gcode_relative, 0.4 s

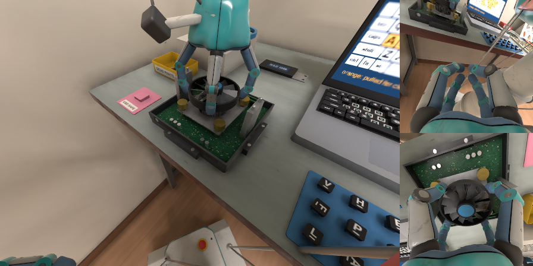R 350 -134 917, 0 1 -100, 86 -51 0, 84, tips 0 -50 123, 49 0 123, 0 48 123, -49 0 123. L 170 99 872, 19 -95 -26, -33 -31 89, 13, tips 0 14 123, 13 0 124, 0 -13 124, -13 0 123. Base. Head -21 50. Camera 148 -28 1066, 60 -23 -77, -36 -93 0

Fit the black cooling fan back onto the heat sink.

T1 G91 G1 X-0.2 Y0.2 Z-6.1 A0.0 B0.0 C0.0 S69.4
T1 M100 (thumb) 0.0 12.1 -4.9
T1 M100 (index) -13.6 0.5 -11.1
T1 M100 (middle) 0.0 -13.5 -11.6
T1 M100 (ring) 13.9 0.5 -11.5
T2 G91 G1 X0.0 Y0.0 Z0.0 A0.0 B0.0 C0.0 S13.2
